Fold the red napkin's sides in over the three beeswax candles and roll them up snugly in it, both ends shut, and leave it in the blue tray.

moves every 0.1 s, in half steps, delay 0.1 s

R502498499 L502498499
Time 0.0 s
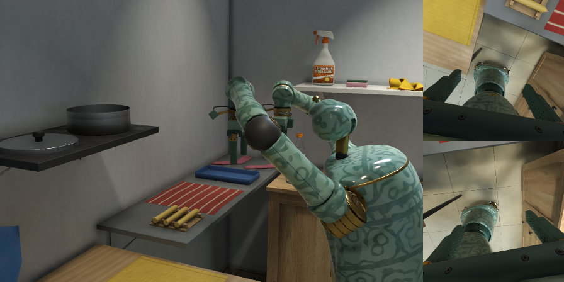C512 R568602676501600500532500595110e619576718 L523592604500600501531499595110e534558535

R502496499 L502496499
R502488499e503490497 L503488497e504490499
R504480499e509476495 L504478499e507480499
R506470498501500502500e515464493 L504470499501500502500e510472500
R504464499e518452488 L504464499e513466500
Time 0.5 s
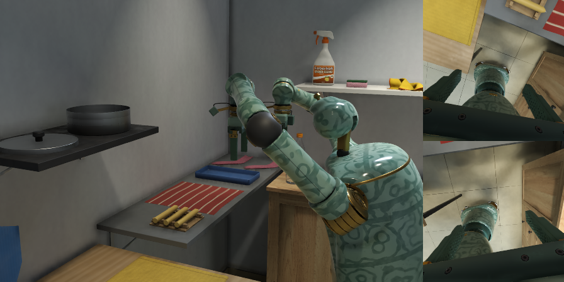C512 R568597676500600500532500595110e621571717 L523588604499600501531499595110e536554535

R502456499e523440484 L503456497e517460505
R502448499e528428475 L502448499e521454506
R503450497e530426473 L503452500e519456508
R503458497e528432477 L503458500e515460503
R503458497e526436479 L500458500e515460503
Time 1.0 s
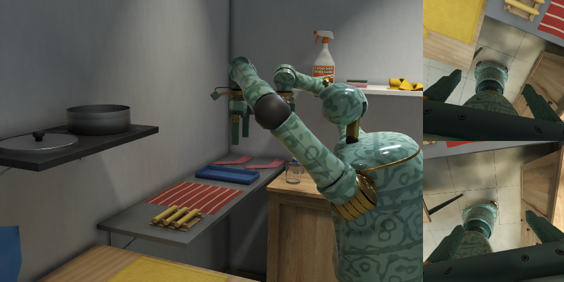C512 R569586675500600500532500595110e627555712 L524576604499600501531499595110e540544536

R506454498500500503500e525442483 L500458500e515458503
R512448496501500504500e524448488 L502458499e515460503
R516444495502500506500e525452490 L502458499e514458504
R516446495502500506500e524454491 L502460499e514460504
R518446493501500504500e522456492 L502460499e514460504
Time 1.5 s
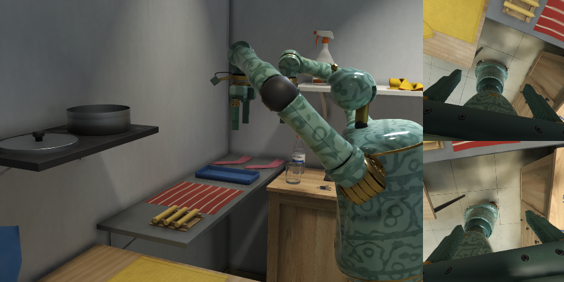C512 R571572674497600501532500595110e634540708 L524564604499600501531499595110e544533537

R516448495501500504500e521456494 L500460500e512460506
R516446495501500504500e521456494 L500458500e512460506
R518444493503500503500e521454494 L500456500e513460507
R518444493503500503500e521452491 L500456500e513458507
R516448495501500504500e521454494 L502460499e511460504
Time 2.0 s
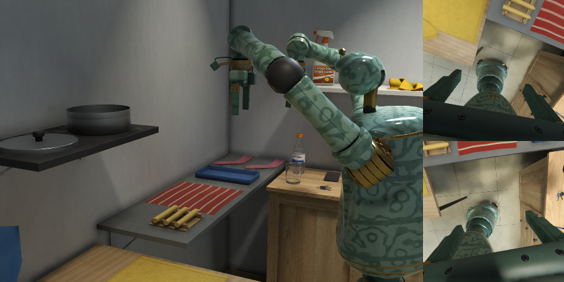C512 R576557673493600503532500595110e640527706 L524553604499600501531499595110e548522538

R513450494501500504500e519456495 L502460499e511460504
R513448494501500504500e518456493 L503454497e514458502
R515444496503500503500e518454493 L510446497500500503500e519452498
R516444495503500503500e518454493 L515442496501500504500e519448495
R515448493501500504500e518454493 L513444494e518450493
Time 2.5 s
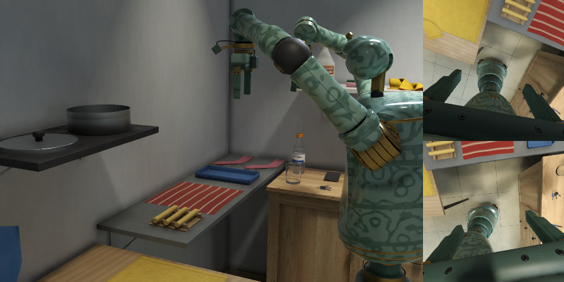C512 R580541671489599504532500595110e646511703 L526538604497600502531499595110e553506539

R512448496e516454495 L513446494501500504500e515452493
R512446496501500502500e516454495 L512444496e518450493
R512448496503500503500e515456496 L512444496501500502500e516450495
R512454496e514458499 L512450496501500502500e511454494
R510464497500500503500e513462500 L510460497e507460492
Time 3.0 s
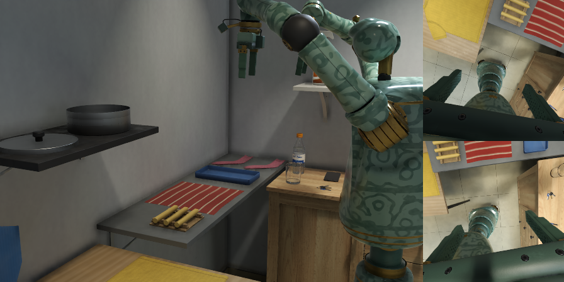C512 R583528670486599505532500595110e649501702 L529524602495600503531499595110e556495537

R504474499e510472500 L506472498500500503500e505470493
R502484499e504484499 L502484499e503484497
L500494500
hold
hold
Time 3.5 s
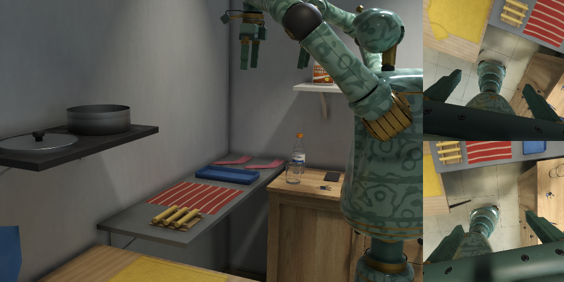C512 R584524670485599505532500595110e651495702 L530520602494600502531500595110e557489536

hold
hold
L501500502502500499500
L501506504503502497500
L500514510505502496500
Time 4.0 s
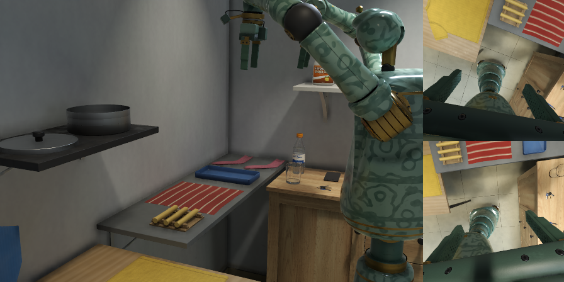C512 R584523670485599505532500595110e651495702 L530520603495600504532498595110e557489536

L501520517507504497500
L502526524511504494500e486514498
L504534530512504490500e483518498
L506538536517504489500e476526496
L508542542522504485500e471534495
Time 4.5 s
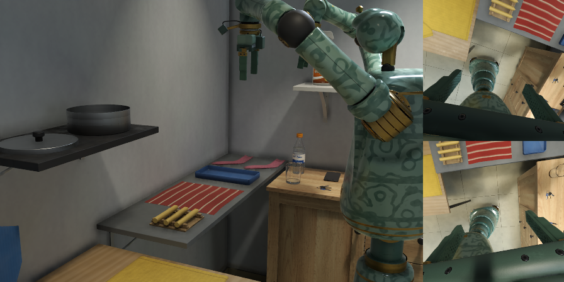C512 R584523670485599505532500595110e651495702 L530527609501599512535488593110e553493536

L515544547525502483500e469538494
L523544554528500477500e467542494
L530542560531496472500e465548492
L536536564535492470500e464554490
L540528565537490463500e466560486
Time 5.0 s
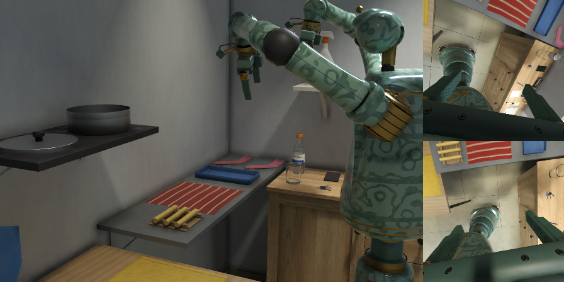C512 R584523670485599505532500595110e651495702 L536540624521591537528458586110e545504535

L541518564539484456500e466564486
L540508563540478450500e468570482
L538494560539474443500e471574483
L530482553538470436500e474578480
L516472546538466429500e476586476
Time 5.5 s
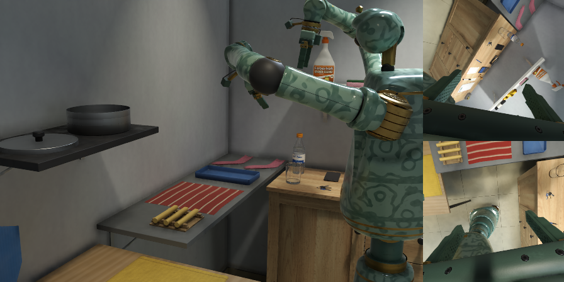C512 R584523670485599505532500595110e651495702 L546542643546550574478426563110e535525531

L500466536534462421500e481592477
L482466525529458415500e487592474
L460470514525456410500e494590474
L442478501523456407500e500588472
L426496488519454405500
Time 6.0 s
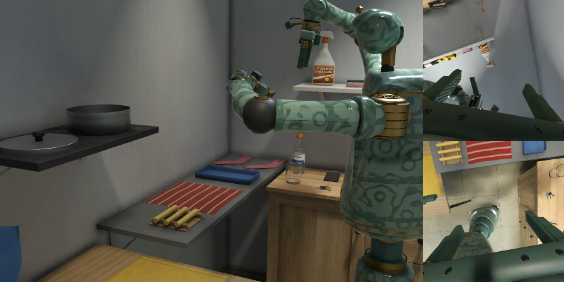C512 R584523670485599505532500595110e651495702 L540535649532499595415455528110e532544526

L413518475516454402500
L403540462512454400500
L404566451509454403500
L414588441508452404500
L426608431504452407500
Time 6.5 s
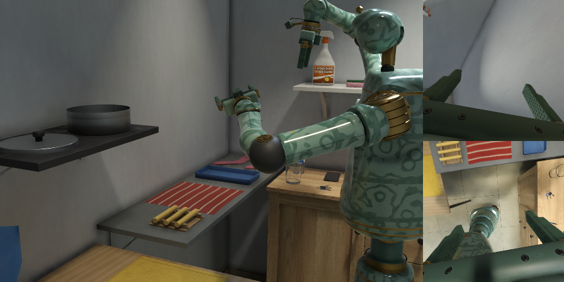C512 R584523670485599505532500595110e651495702 L516546639476483596411543485110e536567516

L442624421500454410500
L458634413496454416500
L472638407494454420500
L481638400491452422500e545550466
L486636393487452426500e546548471
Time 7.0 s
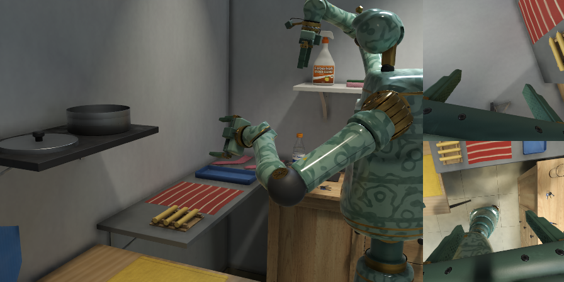C512 R584523670485599505532500595110e651495702 L503582616438523575483589458110e546585505

L489632388485452430500e544544475
L497624384483452431500e542540479
L505614385483456434500e542534482
L516600392484462439500e540530483
L529588399486468444500e539526484
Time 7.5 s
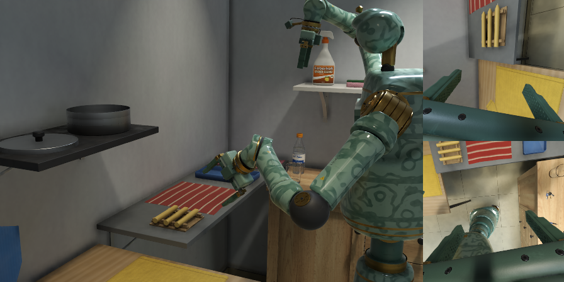C512 R584523670485599505532500595110e651495702 L504619582447576538562565457110e561598497

L537574409485474450500e536524484
L540562416486478454500e531520488
L539550425489482460500e528516487
L539540433490486465500e527512489
L536532443492488471500e524510491
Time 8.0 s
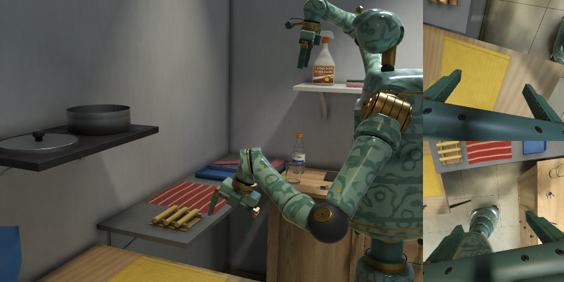C512 R584523670485599505532500595110e651495702 L514634562474594523588532465110e568602493

L532526454493490475500e519508492
L527520463494494479500e515506493
L520512471496496485500e512504496
L515508480497496490500e509502495
L508506488498498494500e503502497
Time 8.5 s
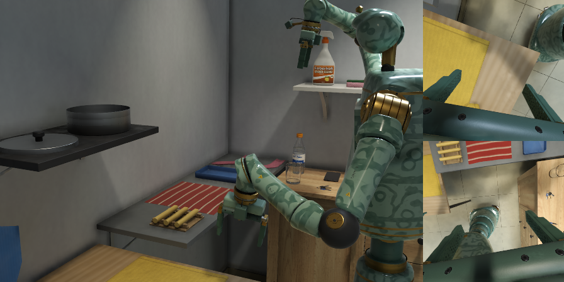C512 R584523670485599505532500595110e651495702 L521640551492598517595513470110e574604490

hold
hold
L500498500
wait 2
R500500500
R497504497499500498500
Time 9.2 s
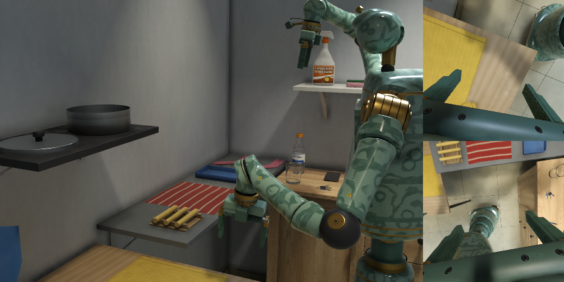C512 R584523670485599505532500595110e651495702 L522640550494598516595511471110e574604490

R497510493495500497500
R494516487491502495500
R492522481487504493500
R491528476481504489500
R490532472477506488500e478512510
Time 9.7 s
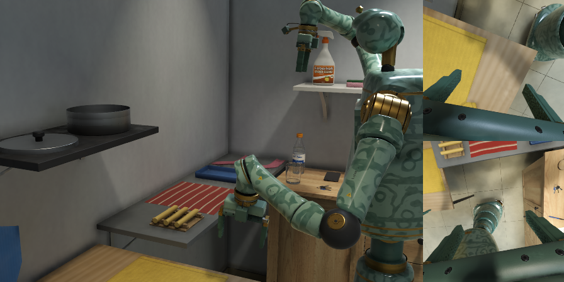C512 R582528666490599497534506594110e648496703 L522640550493598516595511471110e574604490

R488536466474508487500e475512510
R489540460472510484500e469518512
R489542455468514479500e464524513
R490542449464516475500
R490540443462520472500
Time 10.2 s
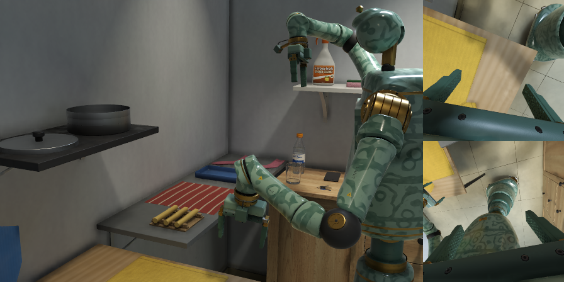C512 R579540654507594467548525584110e637502707 L522640550494598516595511471110e575604490

R491538441459524469500
R491534438457528463500
R490532436454532455500
R484528436454536450500
R480522437454540442500
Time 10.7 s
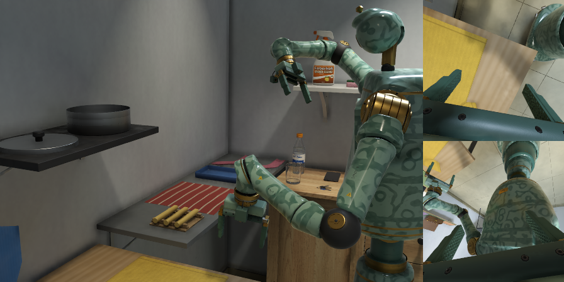C512 R576549639523570433576530558110e628511710 L522640550493598516595511471110e575604490

R474518442453544435500e467570516
R466518448454546427500e473578517
R458520457456548420500e478582515
R448526467457550411500e482584512
R440536476458548403500e489584509
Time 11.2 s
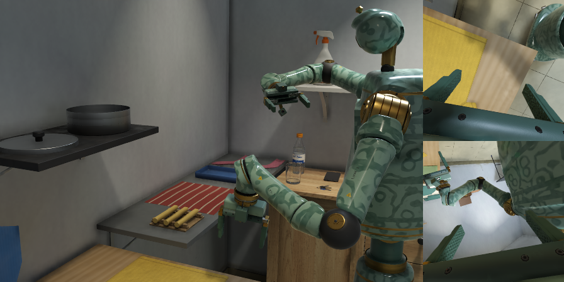C512 R566554624518519404597482515110e619530714 L522640550493598516595511471110e574604490

R433552487457548396500e494592505
R429572498458546387500e504592505
R431596507459546382500e511590501
R435620511462546376500e519590498
R440634512469546376500e523584494
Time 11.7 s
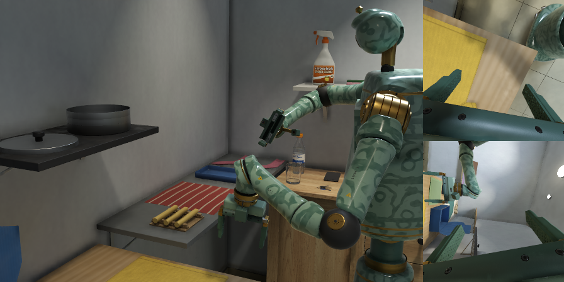C512 R545578623467484407523403508110e619559714 L522640550493598516595511471110e574604490

R449628513478544387500e522568492
R459608513488540405500e518550493
R463584514496538421500e515540493
R465566523499538432500
R471554531501538440500
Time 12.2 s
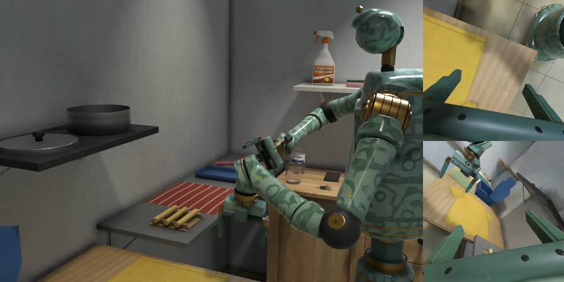C512 R533605627434519427446420527110e622572712 L522640550493598516595511471110e575604490

R476546537500540446500e508524494
R482542545500544449500e508524494
R487536551501546453500e508522494
R495532555500546456500e507520492
R502530560499548460500e508518494
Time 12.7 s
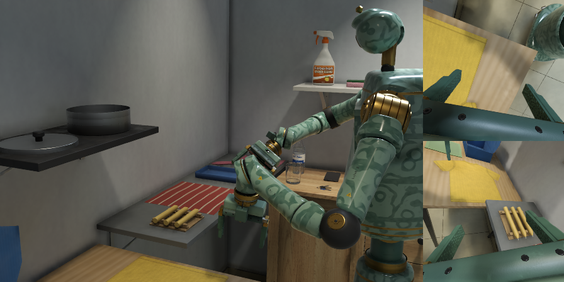C512 R529616638428550452431449551110e624577711 L522640550493598516595511471110e575604490

R508526561500548464500e506518495
R513520561501548466500e505518493
R517516563502548470500e505518493
R522514562500548474500e507518492
R526514558498548476500e508520491
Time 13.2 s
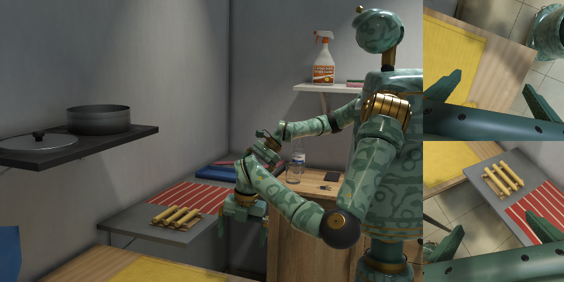C512 R532622655433573483447471580110e626581710 L522640550494598516595511471110e574604490

R531514555497548477500e507520489
R534516552495548478500e508524488
R536520545494548479500e510526487
R541524539491546479500e513528484
R544528532488546479500e516530485
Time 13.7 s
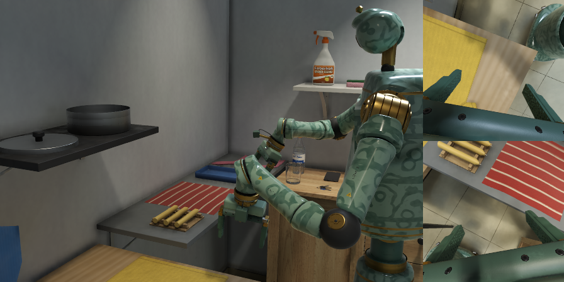C512 R543628670451587506487486598110e630589706 L522640550494598516595511471110e575604490

R544530526488542482500e517530483
R543532519488538482500e517528483
R540530514487534484500e516526485
R536526510489530486500e517522486
R532524508491524489500e513518487
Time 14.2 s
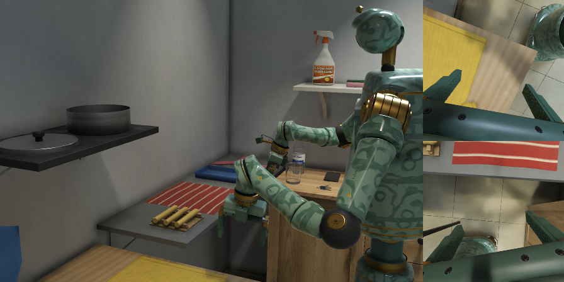C512 R554636675469595509521497598110e635596702 L522640550494598516595511471110e575604490

R525518506492520491500e512514490
R518512503495514494500e507510492
R513508503498508494500e505506496
hold
R503500500500502500500
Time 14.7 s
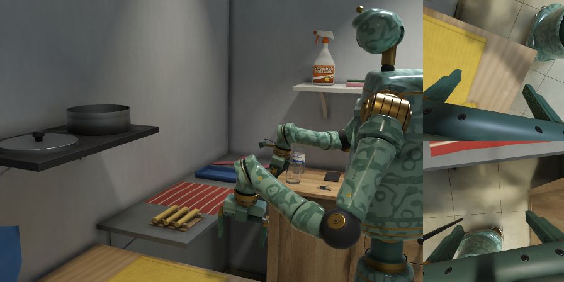C512 R558639676476597508532500595110e637599700 L522640550494598516595511471110e575604490

hold
hold
hold
B502498499
B506490495
B512480490
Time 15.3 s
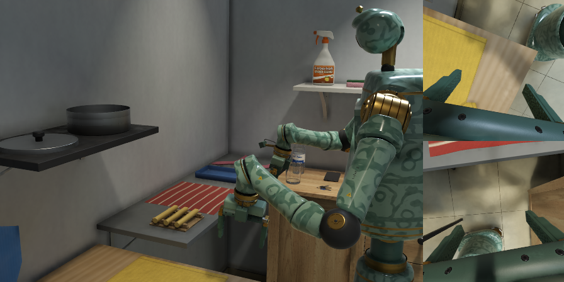C512 R558639676475597509533500595110e638599701 L522640550493598516595511470110e574604490

B518471485
B522464482
B525460480
B525459479
B524461480
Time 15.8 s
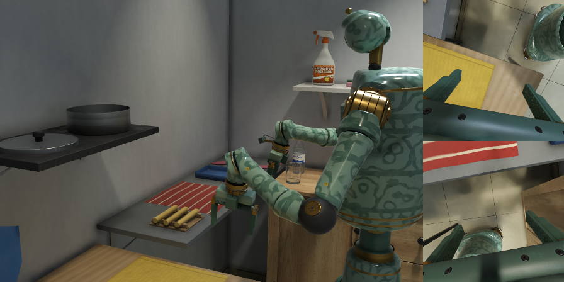C512 R560639700476597510538500593110e640599720 L516640576494598517593511465110e565604513

B521465482
B517472485
B512481490
B506491496
B502498499
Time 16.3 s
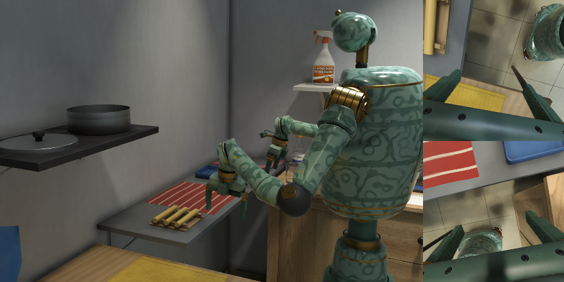C512 R563640725477597511544500590110e645599739 L512640604496599516591511459110e557604538

B503500500
B507499500
B511497500
R497502503 B514496500
B517496500
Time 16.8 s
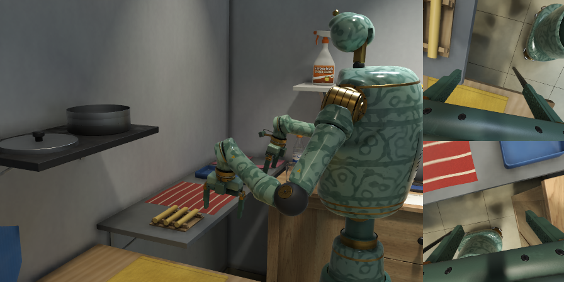C512 R561639727477597511544500590110e643599742 L509640606495598517591511459110e554604540

B519495500
B521494500
B524494500
B526494500
B528493500
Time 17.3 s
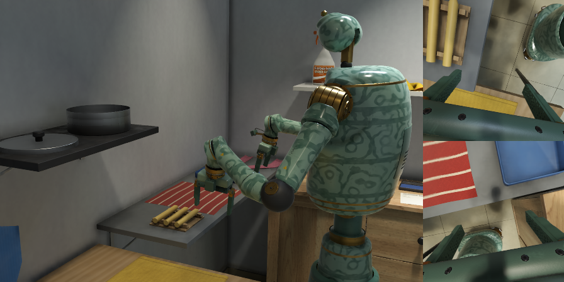C512 R551639735477597511544500590110e631599751 L500640615495598517591511459110e543604550

B529492500
B530492500
B531492500
B532492500
B531492500
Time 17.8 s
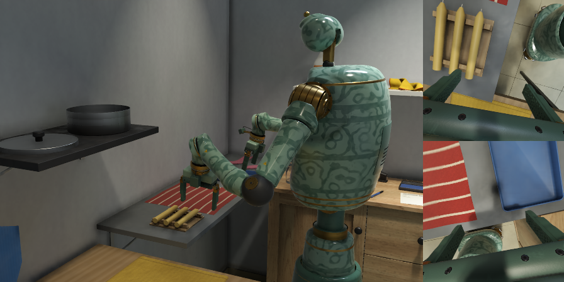C512 R538639746477597511544500590110e618599762 L486640626496598517591511459110e530604561

B531492500
B531492500
B530492500
B528493500
B527493500
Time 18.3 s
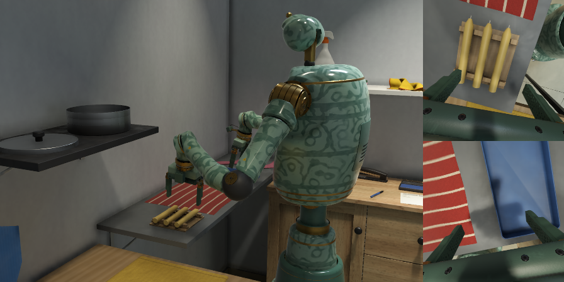C512 R526639757477597511544500590110e607599771 L474640636496598517591511459110e519604570

B525493500
B523494500
B521495500
B518496500
B515496500
